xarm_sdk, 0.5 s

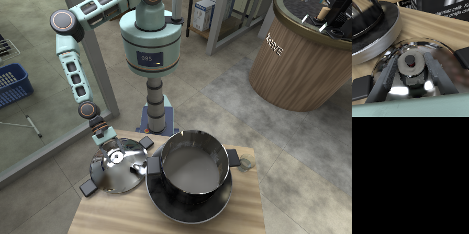R 700 -104 79, 69 52 -50, 61 -80 0, 53. Camera 1029 105 815, -60 5 -80, 1 100 5
arm.set_servo_cartesian([700.5, -103.6, 78.8, 179.6, -60.1, 37.7])
arm.set_gripper_position(563)

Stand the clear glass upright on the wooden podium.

arm.set_servo_cartesian([699.9, -103.5, 81.0, 179.6, -60.1, 37.6])
arm.set_gripper_position(850)
